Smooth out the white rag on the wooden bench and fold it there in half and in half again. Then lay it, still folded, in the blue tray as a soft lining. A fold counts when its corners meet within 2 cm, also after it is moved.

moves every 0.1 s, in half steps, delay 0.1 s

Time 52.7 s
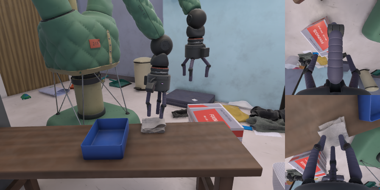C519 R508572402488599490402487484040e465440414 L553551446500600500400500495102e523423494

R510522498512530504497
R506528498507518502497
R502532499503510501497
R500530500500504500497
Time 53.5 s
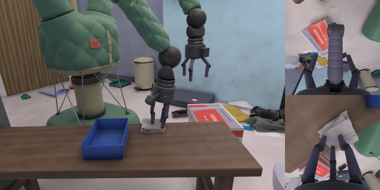C519 R511581402484599500401484504037e465454415 L553551446500600500400500495102e523423495

R499494513
R499480513
R497466510500498500500
R496458506497492499500
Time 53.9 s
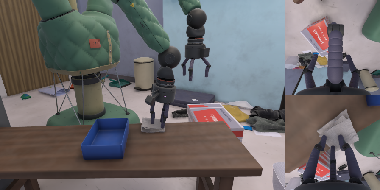C519 R511581403484599500401484504037e466452416 L553551446500600500400500495102e523423494

R493458503495484498503
R488464502492472495500
R484470502489462494500
R482476503486458492500
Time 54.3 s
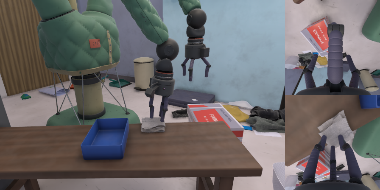C519 R510574404486599496401486496039e466444414 L553551446500600500400500495102e523423494

R482478503484456493500
R482478503484454493500
R482480503484456493500
R484482502487462494503
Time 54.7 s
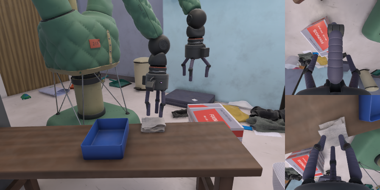C519 R507571404492599485405488472040e465436414 L553551446500600500400500495102e523424494

R488486502490470495500
R492490501492480497500
hold
hold
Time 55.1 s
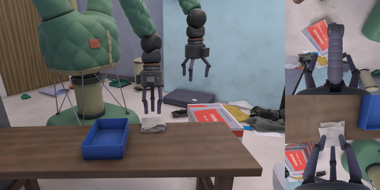C519 R505569404499597478411489455040e463433414 L553551446500600500400500495102e523424494

R498496501500500500500
hold
hold
hold
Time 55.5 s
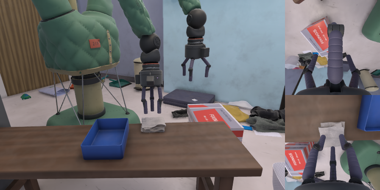C519 R505569404499597477412489454043e463432414 L553551446500600500400500495102e523424494

hold
hold
hold
R497498499
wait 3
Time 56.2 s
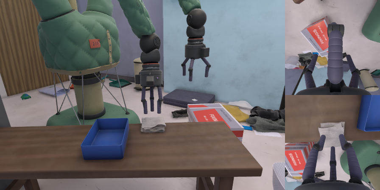C519 R505569404499597477412489454043e463432414 L553551446500600500400500495102e523423494

R498500507489500500500
R499502513477500502500
R499506524458500503500
R501508532443500503500
R502510538432500501500e551570605
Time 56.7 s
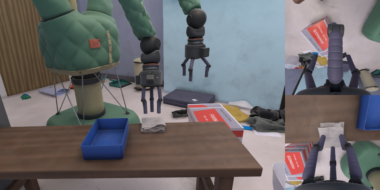C519 R504570406498593463412481457043e467436422 L553551446500600500400500495102e523423495

R503510542425498499500
R502508544423498500500
R502508544423498500500
R501510542427500500500
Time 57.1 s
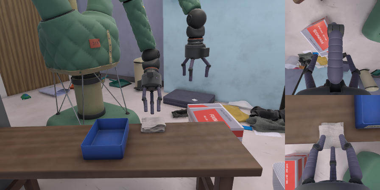C519 R505572412497574433412466466043e473447437 L553551446500600500400500495102e523423494

R500516539434500500500
R499530526451500500500
R495542510468500501500
R496542489
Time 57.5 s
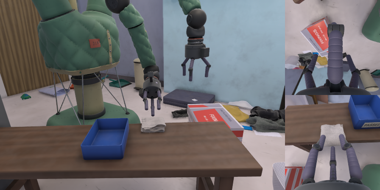C519 R505575418497544410413455481043e473470455 L553551446500600500400500495102e523423494

R495534476
R497520471
R499510475e481522490
R498494484
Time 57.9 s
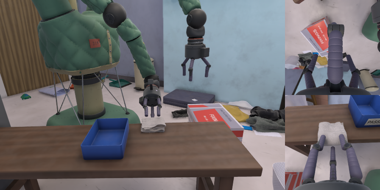C519 R505582415496537407413453485043e468482457 L553551446500600500400500495102e523424494

R497480493499498498490
R497478499499500498490
R499484503500500500473
R499496503
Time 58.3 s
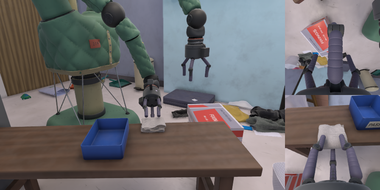C519 R505580414497537407413454484043e468480456 L553551446500600500400500495102e523424495

R499502503500500500460
R500506500500500500469
R499506498
hold
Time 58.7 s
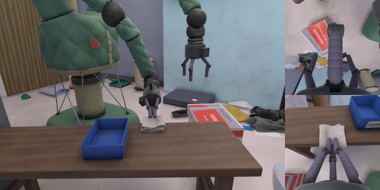C519 R505580414497537407413454484007e468480456 L553551446500600500400500495102e523424494

R499498496
hold
hold
R498496501
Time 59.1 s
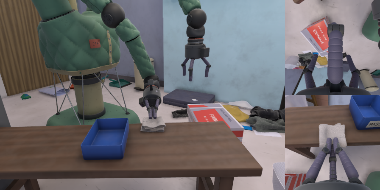C519 R505581413497537407413453484007e468481456 L553551446500600500400500495102e523424495

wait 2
R499488496502500499500
R500480494506500500500
R499462485513500499500
R497446480517500500500
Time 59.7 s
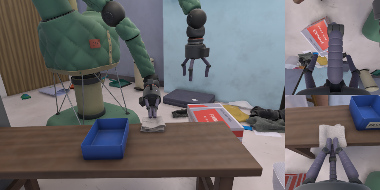C519 R505579413497539408413454483007e469476453 L553551446500600500400500495102e523424495

R490424469519500499500
R486410463517502500500
R479398452
R472394444506502500500
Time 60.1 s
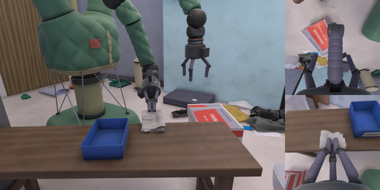C519 R504567408498548412413456478007e472456443 L553551446500600500400500495102e523424494

R461402433504502500500
R451418423504502500500
R438444410504500500500
R425466400506500500500
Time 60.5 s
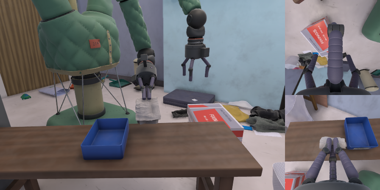C519 R499553398497551414413457477007e469442434 L553551446500600500400500495102e523424494

R418482392508500499500
R412490388511502500500
R411494386509502501500
R409496387509500501500
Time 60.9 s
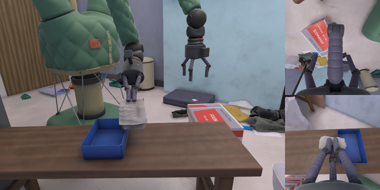C519 R486550381497555417413458475007e458435416 L553551446500600500400500495102e523424495

R414498394508500499500
R422496404508500499500
R441496426508500499500
R458496447
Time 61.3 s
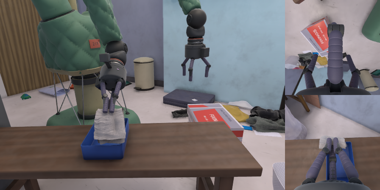C519 R470550361497560420412460473007e441431399 L553551446500600500400500495102e523424495

R477496473
R489496487
hold
hold
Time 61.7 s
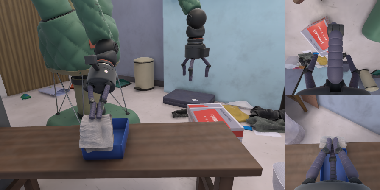C519 R466550356497561421412461472007e438430397 L553551445500600500400500495102e523424495

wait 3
R501496502
hold
R501496502
R501496502
hold
hold
R500508504
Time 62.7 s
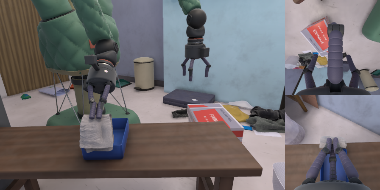C519 R466549356497561421412460472007e438430397 L553551446500600500400500495102e523424495

R500522511
R498544518
R499558526
R501562536
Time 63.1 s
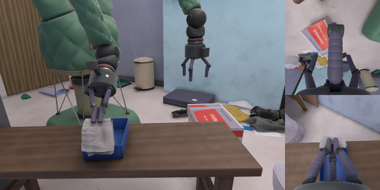C519 R466556358497561421412460472007e439436398 L553551446500600500400500495102e523424495

R501558547
R502552555
R502546561502500499500
R501542564506500500500
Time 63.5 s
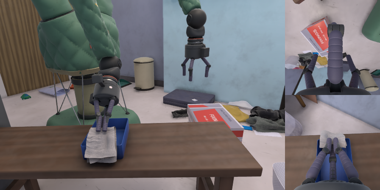C519 R467565365497561421412460472007e442444400 L553551445500600500400500495102e523424495

R501538564513500499500
R501536559517500500500
R502534555523500500500
R500534549530500499500
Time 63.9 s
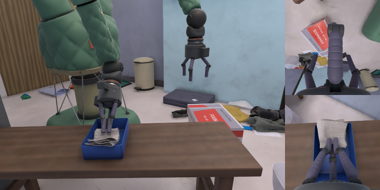C519 R467573376497568427412463469007e445448404 L553551446500600500400500495102e523424495

R501534540536500499500
R501528530533500498500
R500520523529500497500
R499510515
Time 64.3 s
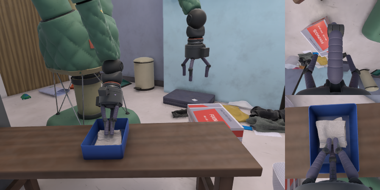C519 R467578382498580441412470463007e444446403 L553551446500600500400500495102e523424495

hold
R499500503504500500500
hold
hold
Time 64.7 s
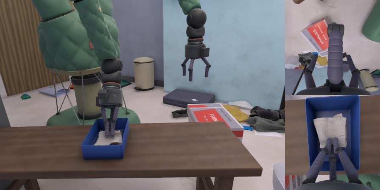C519 R467579383498583444412472462007e444446402 L553551446500600500400500495102e523424495

hold
R499496498506500500510
R500496496515500499516
R499496492521500498500
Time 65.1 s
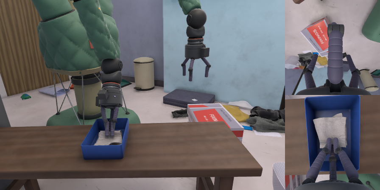C519 R467579382498585447412473461007e443445401 L553551446500600500400500495102e523424495

R499496496523500500500
R499498503525500499500
R501498508527500498500
R500500517530500499500
